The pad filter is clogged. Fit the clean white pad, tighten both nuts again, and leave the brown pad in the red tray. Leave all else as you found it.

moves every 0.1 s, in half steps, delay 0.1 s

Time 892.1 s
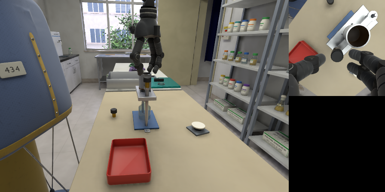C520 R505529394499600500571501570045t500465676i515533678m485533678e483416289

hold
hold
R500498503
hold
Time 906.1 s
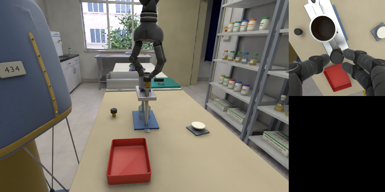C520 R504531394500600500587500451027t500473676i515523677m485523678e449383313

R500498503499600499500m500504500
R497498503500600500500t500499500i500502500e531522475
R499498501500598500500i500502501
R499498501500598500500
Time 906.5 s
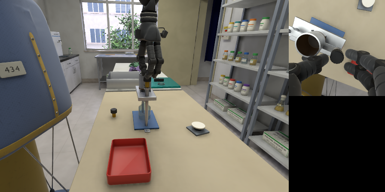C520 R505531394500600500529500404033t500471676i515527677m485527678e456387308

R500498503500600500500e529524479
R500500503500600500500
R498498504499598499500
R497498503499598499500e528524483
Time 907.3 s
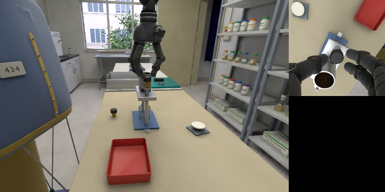C520 R505531394500600500406500466033t500471676i515528678m485527678e468398298

R499498501500594500500
R499498501500594500500e525526488
R499498501500594500500
R498498504500594500500e523526493
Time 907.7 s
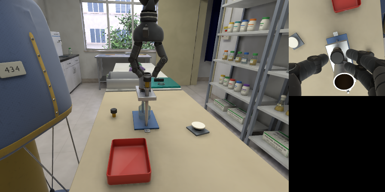C520 R505531394500600500407500537033t500471676i515528678m485527678e473403294

R498500504500594500500
R497500503500594500500e523526493
R499498501499596501500
R497498503500596500500e522526491
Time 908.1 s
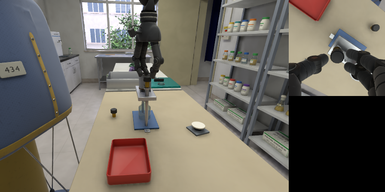C520 R505531394500600500456500590033t500471676i515528678m485527678e477409292

R497500503500594500500
R497500503500594500500e520526492
R500498503500594500500
R500498503500594500500e517524492
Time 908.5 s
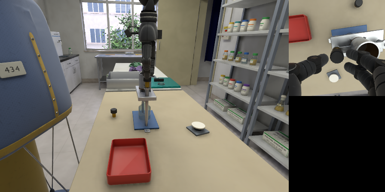C520 R505531394500600500526500596033t500471676i515528678m485527678e482414291

R500498503500594500500
R497498503500576500500
R497498503500538500500
R499498501500510500500
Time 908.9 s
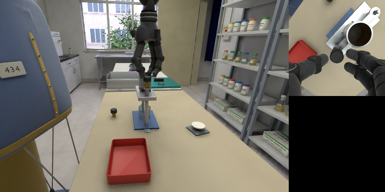C520 R505531394500600500571500570033t500471676i515528678m485527678e484418289

hold
hold
R498508504t500505500i500495500m500496500
R498518504
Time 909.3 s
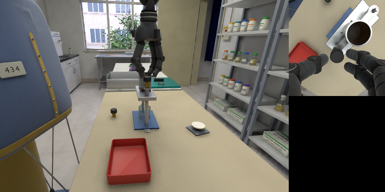C520 R505532394500600500572500570032t500472676i515527678m485526678e485419289

R500516503i500495500e506506503
Rt500499500i500495500m500496500
R497500503500496500500i500495500m500496501
R498500504500486500500t500501500i500499500m500501501
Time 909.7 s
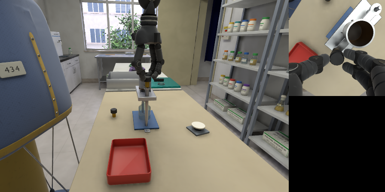C520 R505534394500600500571500570025t500473677i515521678m485521678e485419290

R498500504500454500500t500509498i500495498m500497499
R497500503499422499500t500516495i500490496m500492496e488482505
R499498501499406499500t500518494i500489496m500489496
R500498503500402500500t500518493i500488495m500489496e481478506
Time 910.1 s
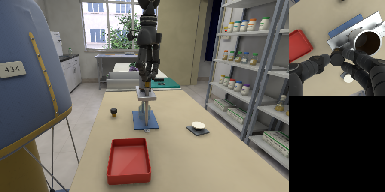C520 R504534394500600500528500596021t500476676i515520678m485520677e483416291

R500498503500402500500t500518493i500487495m500488496
R498496504500404500500t500520492i500486495e481476509
R498498504500404500500i500485494m500487495
R498498504500404500500e482476510
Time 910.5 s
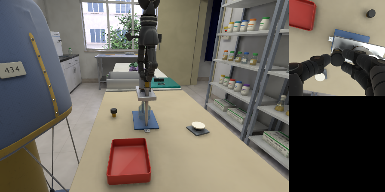C520 R505534394500600500456500590020t500477676i515519677m485520677e479410293

R498496504500402500500t500519492m500488495
R498496504499402499500i500486495
R497496503500404500500e478476512
R497498503500404500500
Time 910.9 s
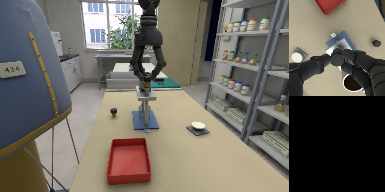C520 R505534394500600500407500536020t500477676i515519677m485519677e474405296

R497498503500404500500
R497496503500404500500t500520491i500485494m500487495e478476515
R497498503500402500500
R497498503500402500500
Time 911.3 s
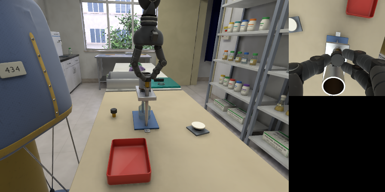C520 R505534395500600500407500463020t500477676i515519677m485519677e469399299

R497496503500404500500e475476517
R497496503500404500500t500522491i500484494m500486495
R497496500499404499500
R497498500500404500500i500483494e475478520
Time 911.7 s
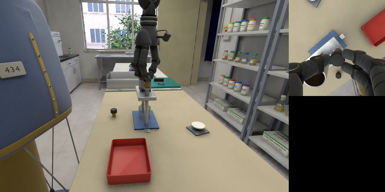C520 R505534395500600500456500410020t500477676i515519677m485519677e464394303

R499498501500404500500
R499498501500402500500
R499498501500402500500e475478523
R499498501500404500500
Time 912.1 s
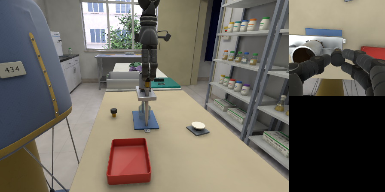C520 R505534395500600500529500404020t500477676i515519677m485519677e457389308

R499498501499404499500
R500498500500404500500e475482526
R499498501499404501500
R500498503500404500500
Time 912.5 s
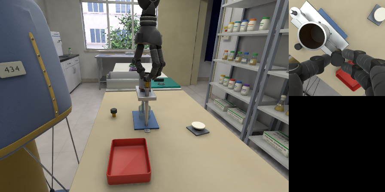C520 R504534394500600500586500448020t500477676i515519677m485520677e451384314

R500498503500422500500
R501498501500460500500
hold
R500498503t500521491i500485494m500487495
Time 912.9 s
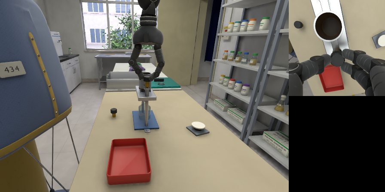C520 R504534394500600500598500483020t500477676i515519677m485519677e449382316

hold
R500496503t500512496i500491497m500493498
R500490503t500501500i500499500m500499500
R500484503499508499500t500499500i500501500m500501500
R500480503499520499500t500498500i500502500m500502500e493496495
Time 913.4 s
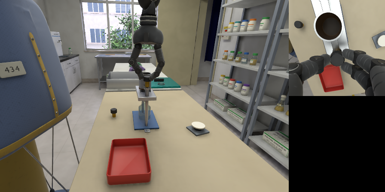C520 R505533394500600500598500480022t500475677i515520678m485520677e448382316

R497484503500544500500t500497500i500504500m500504500e505502487
R497494503500574500500t500497500i500506500m500505500e522514477
R500498503500592500500i500506500m500505500
R500498503500598500500t500499500e533522470
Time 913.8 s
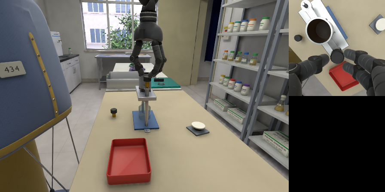C520 R505531394500600500576500435029t500472676i515525678m485524677e451384312

R499498501500600500500m500503501
R497498503500600500500e529522476
R497500503500598500500t500499501
R498498504499598499500t500499500
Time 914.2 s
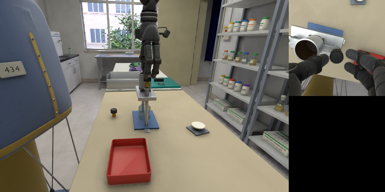C520 R504531394499600500510500401032t500472676i515527678m485527678e458389305

R500498503499600499500t500499500e531524480
R498498504500600500500
R498498504500598500500e528526480
R499500501500598500500
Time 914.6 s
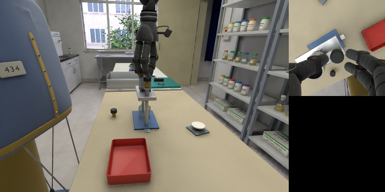C520 R505531394500600500439500421033t500471676i515527678m485527678e464394301

R497498503499596499500e525524486
R499500501499594499500
R498498504500594500500e526524487
R500498503500594500500
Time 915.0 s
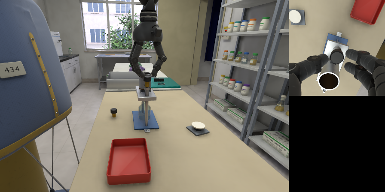C520 R505531394500600500402500482033t500471676i515527678m485527678e469400297

R500498503500594500500e523526487
R497500503500594500500
R497498503500596500500e522526488
R499498501500596500500
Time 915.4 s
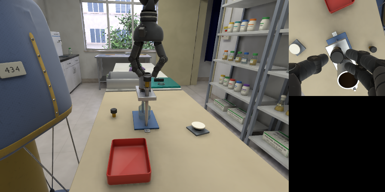C520 R505531394500600500415500552033t500471676i515527678m485527678e474405294

R497498503500594500500
R497500503500594500500e523526493
R498500504500594500500
R498498504500594500500e519524494
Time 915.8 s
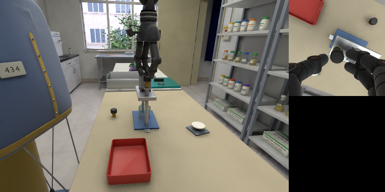C520 R505531394500600500471500596033t500471676i515527678m485527678e479411292

R499498501500594500500
R499498501500594500500e519524494
R500500503500596500500
R500498503500596500500e519526494
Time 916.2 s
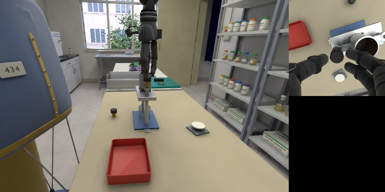C520 R505531394500600500542500591033t500471676i515527678m485527678e483416290

R497498503500580500500
R497498503500542500500
hold
hold
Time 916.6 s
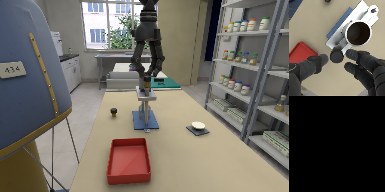C520 R505531394500600500572500569033t500471676i515527678m485527678e485419289

R499510501t500502500i500498500m500498500
R499518501t500505500i500496500m500495500
R500516503
Rt500505500i500496500m500495500
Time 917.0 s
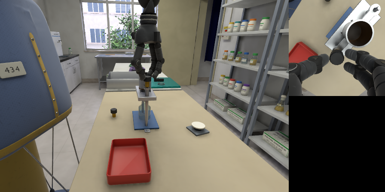C520 R505534394500600500572500569028t500474677i515524678m485524678e486420290

R497502503500496500500t500499500i500496500m500495500
R498500504500488500500i500496501e499496501
R498500504500456500500t500504499i500499500m500498499
R498498504500420500500t500514495i500494497m500493497e487482504
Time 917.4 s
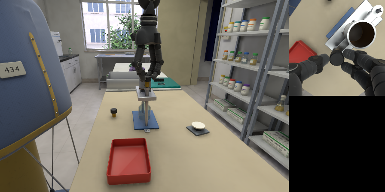C520 R505534394500600500560500580025t500473677i515521678m485519678e485419290

R497498503500404500500t500523491i500487494m500487494
R497498503500404500500t500525490i500485494m500485494e483476508
R498496504499404499500m500484494
R498496504499402499500t500524490i500484494
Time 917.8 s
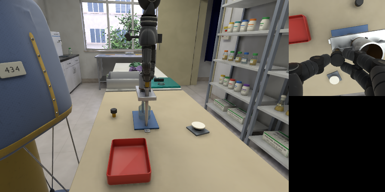C520 R505534394500600500491500600020t500476676i515520677m485519677e481413292

R498496504500402500500e483478508
R498496504500404500500t500523491i500485495
R498496504500404500500e481476512
R497496503500404500500
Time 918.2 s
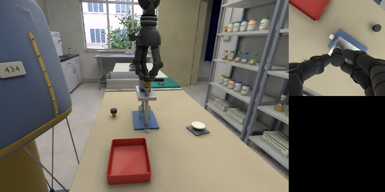C520 R505534394500600500426500567020t500477676i515520677m485519677e477408294

R497496503499404499500e480476513
R497496503499402499500t500522491i500486495m500485494
R497496503500402500500e478476515
R497496503500404500500t500521492i500487495m500486495
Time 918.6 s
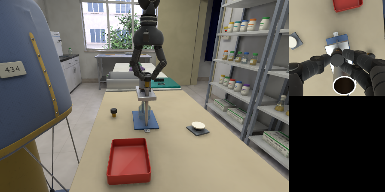C520 R505534395500600500400500499020t500477676i515520677m485519677e472403297

R497498503499404499500t500520492
R497498503499404499500e476476519
R499498501500404500500
R499498501500402500500e475476517
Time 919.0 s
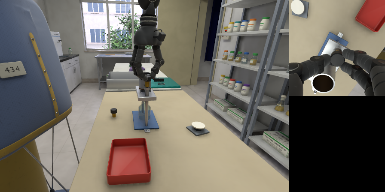C520 R505534395500600500426500433020t500477676i515520677m485519677e467397300

R499498501500402500500
R499498501500404500500
R499498501500404500500e475478520
R499498501499404499500
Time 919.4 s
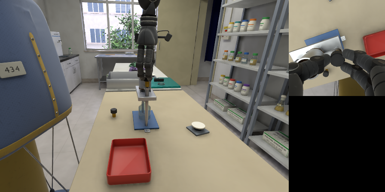C520 R505534395500600500492500400020t500477676i515520677m485519677e461392305

R499498501499404499500
R499498501500404500500e476480521
R500498500500402500500
R500498503500402500500
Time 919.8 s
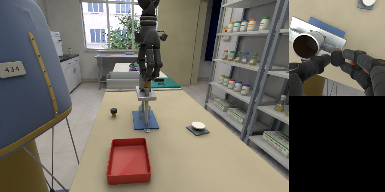C520 R504534394500600500561500421020t500477676i515520677m485519677e455387310

R500498503500404500500e473482527
R500498503500404500500
R500498503500422500500
R500498503500460500500
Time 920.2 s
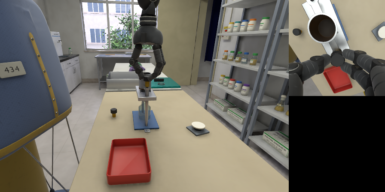C520 R504534394500600500597500477020t500477676i515520677m485519677e450383315

hold
hold
R500492503t500517494i500490497m500489496
R500486503500504500500t500506498i500496499m500496499
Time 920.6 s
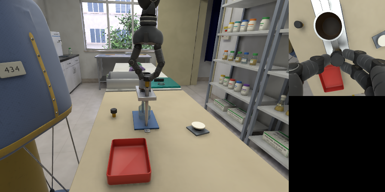C520 R504534394500600500598500482020t500476676i515520677m485519677e449383316

R500480503500516500500t500499500i500501500m500501500
R498476504499532499500t500498500i500502500m500502500
R498482504499562499500t500497500i500504500m500503500e509506486
R500496503500588500500t500496500i500506500m500507500e525516477
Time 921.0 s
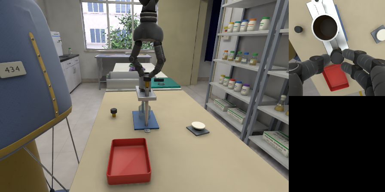C520 R504530394500600500590500457024t500475676i515521677m485520677e449383313

R500500503500598500500i500505500m500506500
R500500503500600500500t500498500i500504501m500505501
R498498504500600500500e531524475
R497498503499600499500
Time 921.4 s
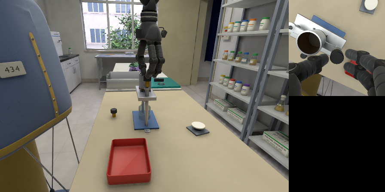C520 R505531394499600500536500407032t500472676i515527678m485527678e456388307

R497498503499598499500m500501500
R497498503500598500500e531524477
R500498503500600500500
R498498504500600500500
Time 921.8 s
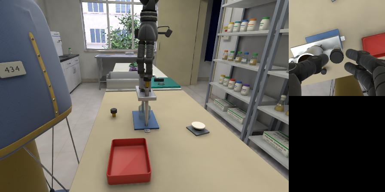C520 R505530394500600500461500408033t500471676i515527678m485527678e462393302

R497500503500598500500e526526481
R499498501499596499500
R497498503499594499500
R498498504500594500500e525526486
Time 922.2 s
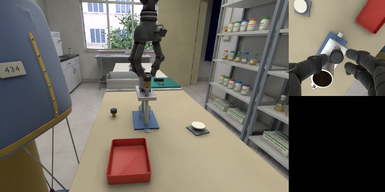C520 R504530394500600500409500458033t500471676i515527678m485527678e468398298

R500500503500594500500
R500498503500594500500
R499498501500596500500e525526488
R497498503500596500500
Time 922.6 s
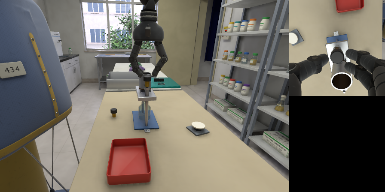C520 R505530394500600500404500529033t500471676i515527678m485527678e473404294

R497500503500594500500e523524493
R498500504500594500500
R497498503500594500500
R499498501500594500500e520526492
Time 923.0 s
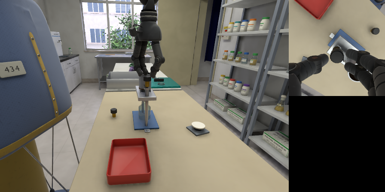C520 R505530394500600500448500585033t500471676i515527678m485527678e478409292

R499498501500594500500
R498498504500594500500e519526494
R500500503500596500500
R498500504500596500500e519524494
